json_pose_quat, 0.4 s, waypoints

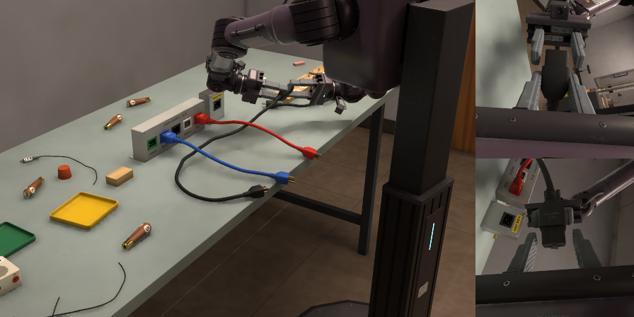R 442 -141 139, 54 83 11, -47 19 86, 46. L 448 -103 132, -68 -70 -22, -47 19 86, 33. Base. Camera -764 1279 834, 64 -62 -45, -70 -71 0
{"right": {"position": [0.442, -0.141, 0.139], "rotation": [0.391, 0.017, 0.665, 0.636], "gripper": 0.046}, "left": {"position": [0.448, -0.103, 0.132], "rotation": [0.617, 0.629, -0.464, -0.088], "gripper": 0.033}, "base": [0.000, 0.000, 0.000]}

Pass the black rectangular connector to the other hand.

{"right": {"position": [0.431, -0.179, 0.148], "rotation": [0.360, 0.055, 0.690, 0.626]}, "left": {"position": [0.467, -0.096, 0.123], "rotation": [0.559, 0.723, -0.405, -0.035], "gripper": 0.000}}
